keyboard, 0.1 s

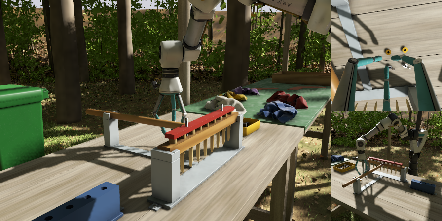R 17 309 1046, 1 100 -1, 95 0 32, 32, tips 0 -23 199, 19 11 199, -20 11 199. Base. Camera 369, 0 21 98, 100 1 0

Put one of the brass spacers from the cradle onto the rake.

> a1 f8 w1 q1
